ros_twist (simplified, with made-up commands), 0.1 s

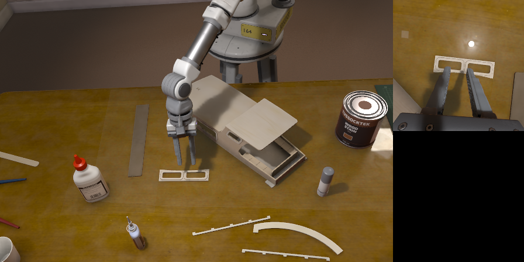R 695 118 68, 25 13 -96, 44 -90 -1, 30. Camera 1225 525 942, -55 -37 -75, -46 88 -9

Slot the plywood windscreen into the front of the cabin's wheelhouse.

twist: {linear: {x: 0.031, y: -0.015, z: -0.066}, angular: {x: -0.01, y: 0.02, z: -0.08}}
gripper: {position: 0.030}
